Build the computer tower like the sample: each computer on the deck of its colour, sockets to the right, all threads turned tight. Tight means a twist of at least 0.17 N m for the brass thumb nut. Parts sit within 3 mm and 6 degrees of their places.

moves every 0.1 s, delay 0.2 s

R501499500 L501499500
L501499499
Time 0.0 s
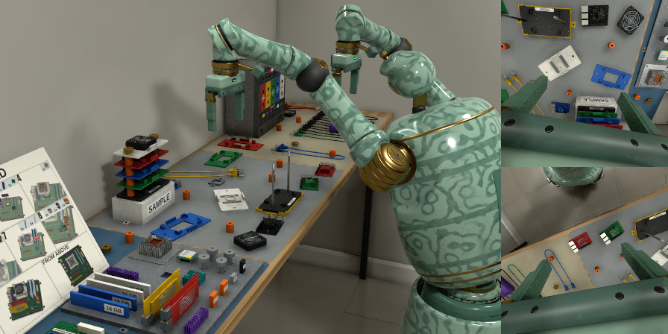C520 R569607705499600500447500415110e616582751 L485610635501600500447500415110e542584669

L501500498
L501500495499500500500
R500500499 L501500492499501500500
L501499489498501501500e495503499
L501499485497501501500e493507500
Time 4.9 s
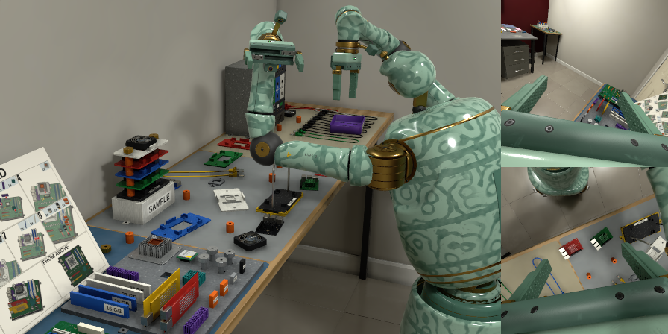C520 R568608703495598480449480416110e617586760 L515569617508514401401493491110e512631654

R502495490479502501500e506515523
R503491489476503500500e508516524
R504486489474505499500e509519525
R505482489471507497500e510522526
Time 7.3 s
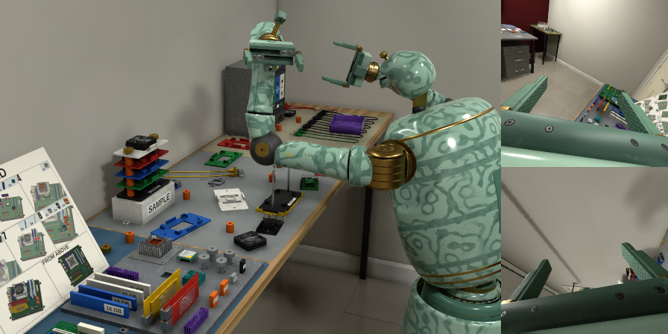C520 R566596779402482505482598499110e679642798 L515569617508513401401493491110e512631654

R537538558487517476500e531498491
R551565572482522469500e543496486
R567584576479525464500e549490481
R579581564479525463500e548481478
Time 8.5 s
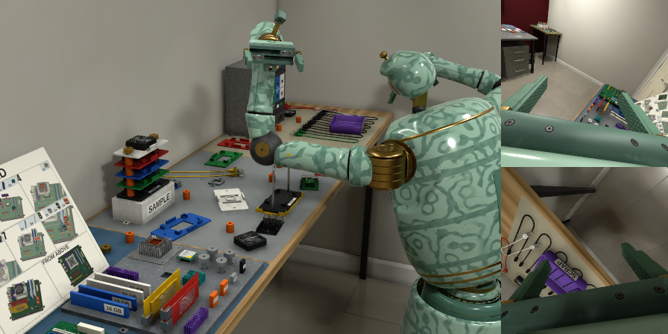C520 R648651827485594531555534424110e718616776 L515569617508513401401493491110e512631654

R534488491493504483500e494470490
R527486491494503486500e493474491
R521487492494502488500e493477493
R516487492495501490500e492480494
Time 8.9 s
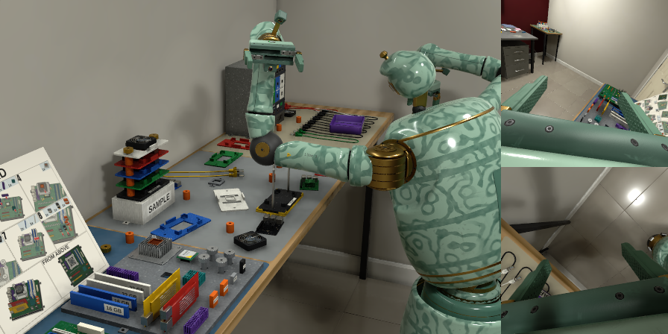C520 R663647824510597520555511417110e716603771 L515569617508513401401493491110e511631654

R511490494497501492500e493485496
R508492496498500494500e494489497
R505494497498500496500e496493498
hold
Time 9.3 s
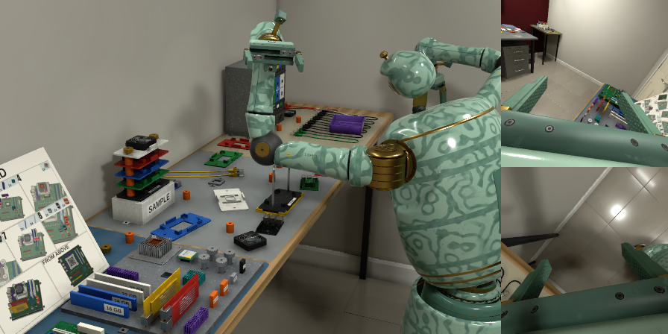C520 R668643821523596515555500416110e713596769 L515569617508513401401493491110e512631654

hold
R500499499
hold
R500498499
R500498498
hold
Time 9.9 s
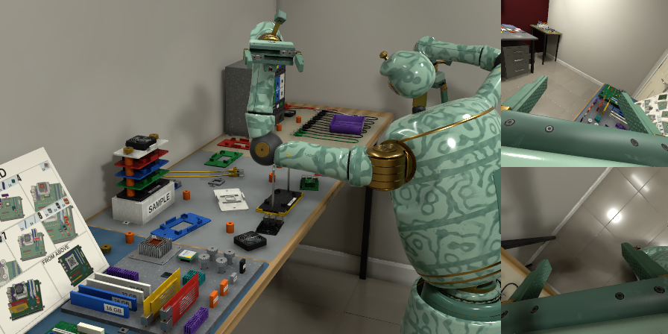C520 R669642821524596514555498416110e713596769 L515569617508513401401493491110e511631654

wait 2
L500500499
hold
Re501498502 Le501501499
R500500499e502497503 Le503501498
R500500499e502497503 L500501499
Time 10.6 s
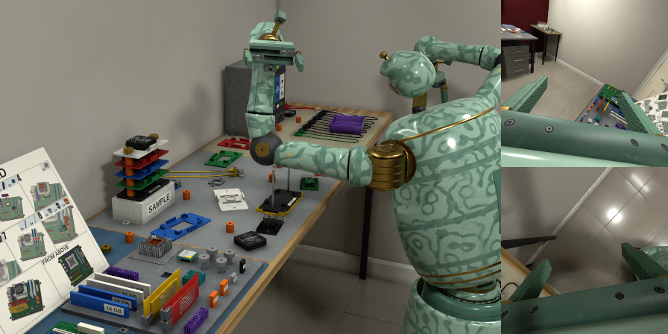C520 R669642820524596514555498416110e713595769 L515569617508513401401493491110e512631654

Re502497503 Le504501498
Re503496504 Le505501498
Re503495504 Le506501498
Re503494504 L499501499e507501498
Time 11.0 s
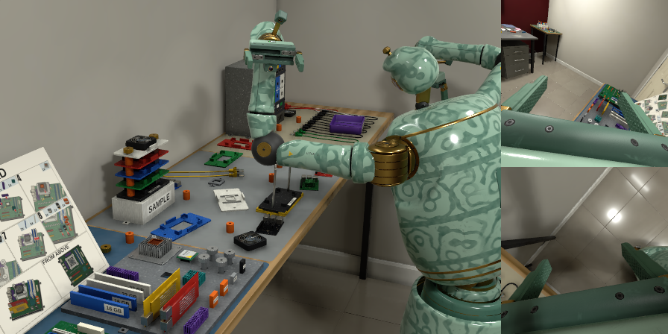C520 R669642820524596513555498416110e714593770 L515569618508513401401493491110e513631653

Re503494504 Le508501498
Re503494505 Le509500498
Re503493505 Le510500497
Re503493505 Le511499497
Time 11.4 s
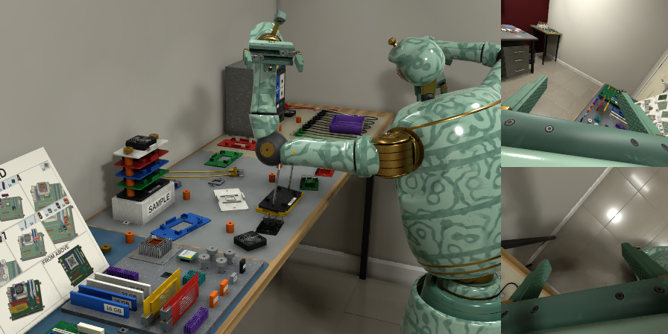C520 R669642820524596513555498416110e715591772 L515569617508513401401493491110e517630652

Re503493505 L500501500e512499498
Re503493504 Le513499498
Re502492504 Le513498498
Re502491503 Le513497498
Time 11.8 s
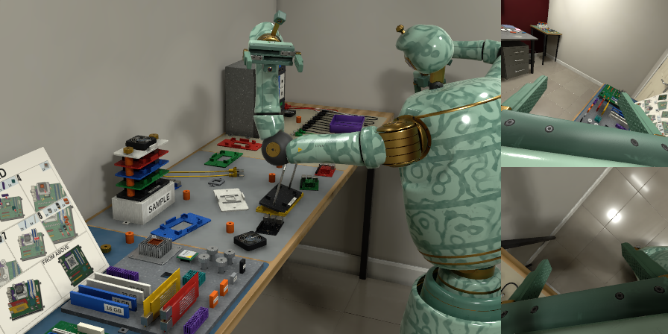C520 R669642820524596513555498416110e717587774 L515569617509513401401493491110e522629650

Re501490502 Le513496498
Re501489502 Le514496498
R501500499e500488502 Le514495498
Re500486501 Le514495498
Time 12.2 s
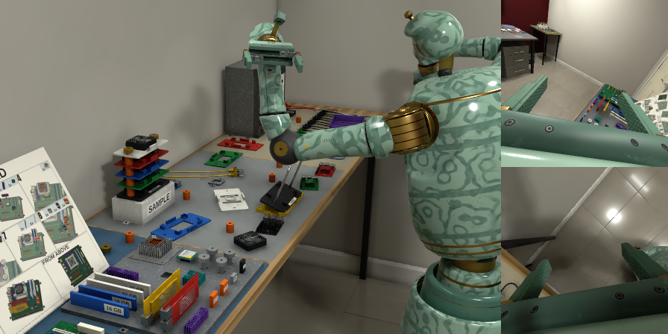C520 R669642820524596514555498416110e717583775 L515569617508513401401493491110e527628649

Re499484501 Le514494498
Re498483501 Le515494498
Re497481501 L500499499e515493499
Re496481501 Le515493499
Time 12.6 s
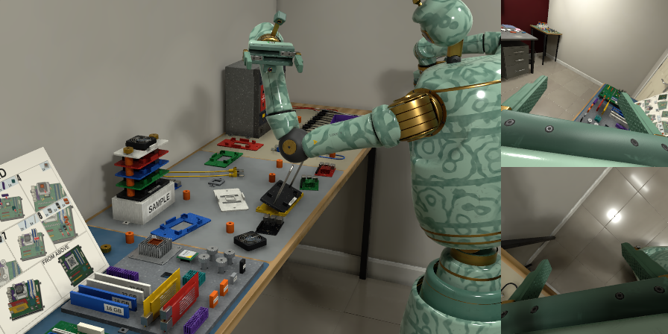C520 R669642820524596513555498416110e716576776 L515569617509513401401493491110e533626648

R501499500e496481501 Le515492498
Re495480501 Le515492498
Re495483501 Le513492498
R500499500e496487501 Le510494499
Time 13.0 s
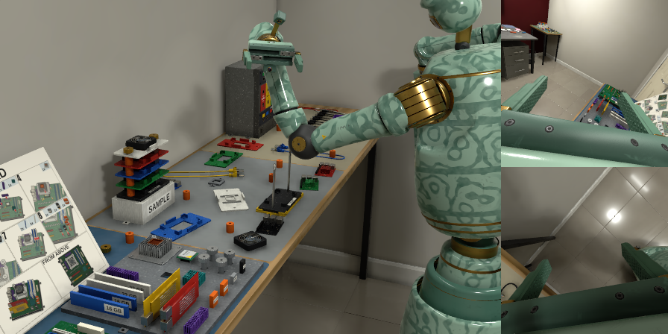C520 R669642820524596514555498417110e714567776 L515569617509513401401493491110e540623647

Re497490500 L500499500e508495500
Re498492500 Le506495500
R500498499e498493500 Le505496499
Re499495500
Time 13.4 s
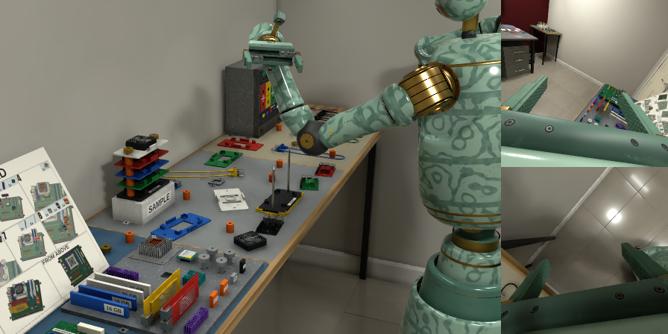C520 R669642820524596514555498417110e712562777 L515569617509513401401493491110e543620646

R500498500500501500500
hold
hold
R501499499
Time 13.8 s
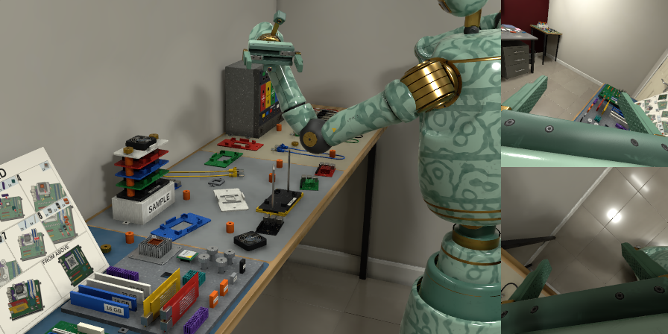C520 R669642820524596513554498416110e711560777 L515569617509513401401493491110e544620646

R501499499
hold
L500500499
L492511492502504501500
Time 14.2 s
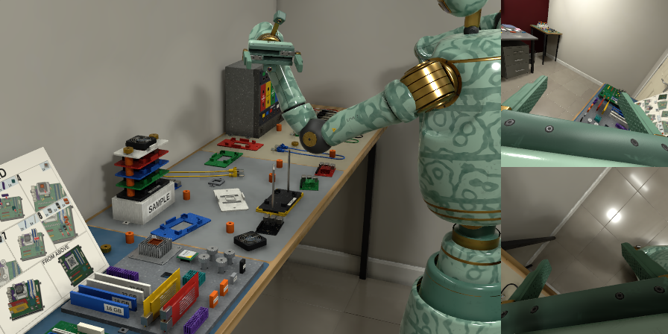C520 R669642820524596513554498416110e712560777 L515569617509513401401493491110e544620646

L482524485503508502500e505514486
L474534479504510503500e507519481
L470539477505512503500e507521475
L470541477506513503500e506521470
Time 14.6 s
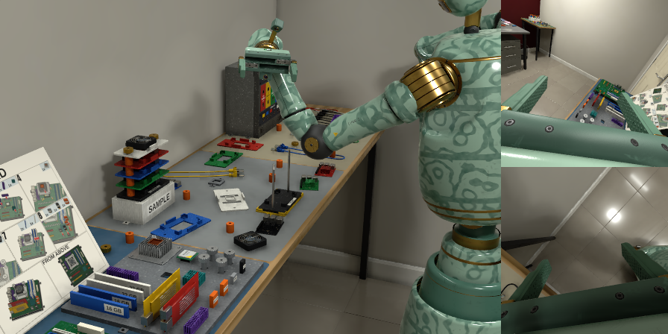C520 R669642820524596513554498416110e711560777 L508578612499517401400491500110e546625641

L470541477506512503500e506519466
L470542476506512504500e507518463
L471542478507512503485e508515464
L476547484512510501500e510513475
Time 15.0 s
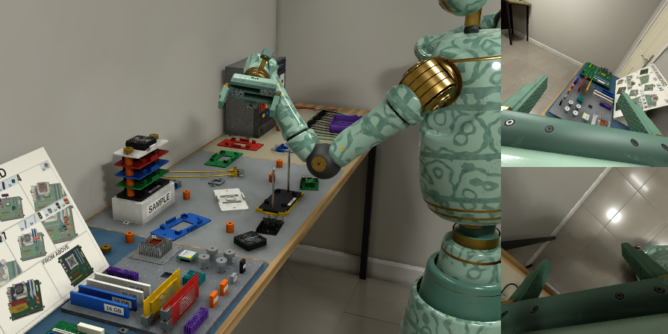C520 R669642820524596513554498416110e711560777 L495596602481524405402485516110e549633627

L483552491517506499473e512512491
L492556500522502496500e514511512
L499556508525499494484e514508529
L502554513527497492500e511501539
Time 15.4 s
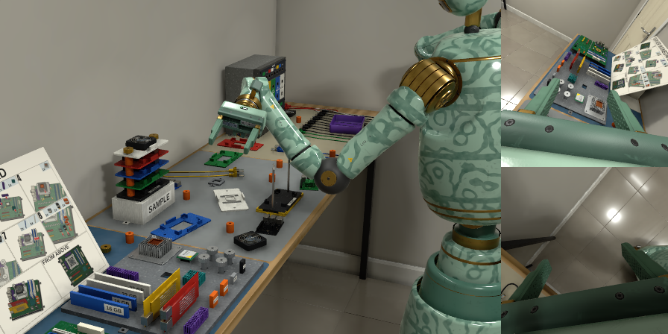C520 R669642820524596513554498416110e711560777 L487617597473545415404482521075e553638622

L502549515527496491490e506494543
L501545517526495490500e501485543
L501542519525494489493e496480539
L501541519523494490500e493483523
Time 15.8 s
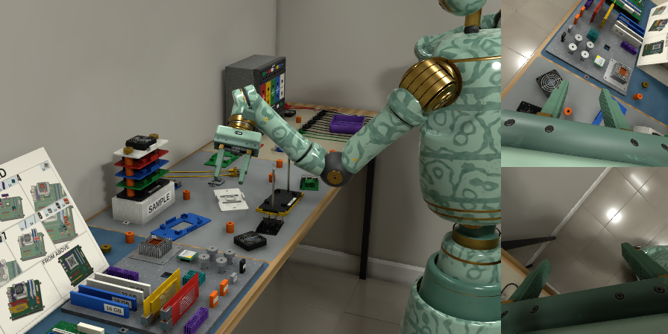C520 R669642820524596513554498416110e711560777 L488640603485577438401488509049e556636639

L501541516519495491500e494490509
L501536509511497494500e499498501
L501531503505499498500e504507495
L501519500
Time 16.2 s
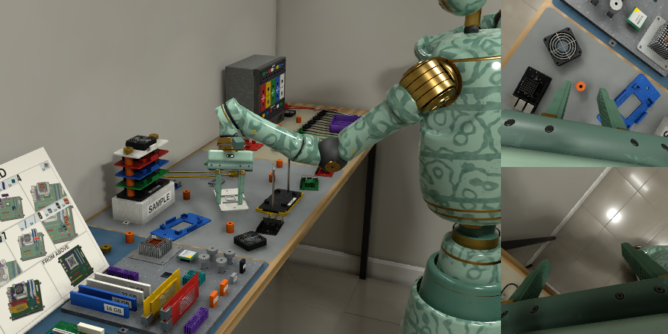C520 R669642820524596513554498416110e711560777 L488657610500592460400500500042e554632645

L500506499
hold
hold
hold
hold
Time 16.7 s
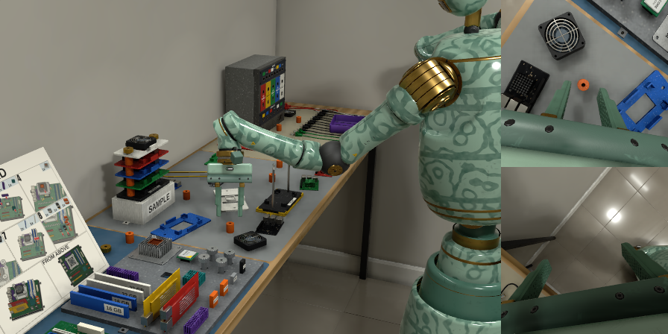C520 R669642820524596513554498416110e712560777 L488662610500592462400500499042e556634643

hold
L500499499
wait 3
L502505497499499500500
L503511494
L502513495
L501511498
